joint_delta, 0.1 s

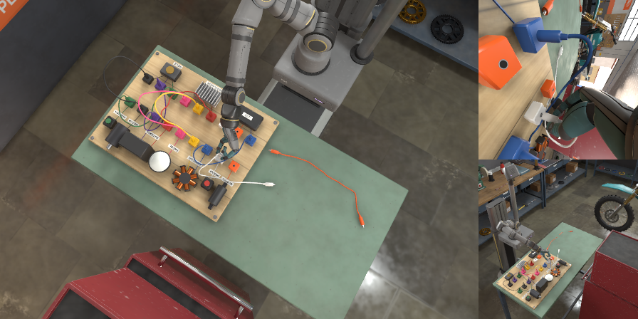R joints -105 -54 -112 113 -33 2 -91, 573 -80 50, 69 -28 -67, 37 93 -1, 5, tips 13 27 104, 13 53 105, 5 37 62. Torso joints 531. Base. Camera 785 127 1159, -20 -12 -97, -54 84 0

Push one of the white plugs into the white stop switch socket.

R500500500500500500500495t501506498i501494498m500500499 B500500500
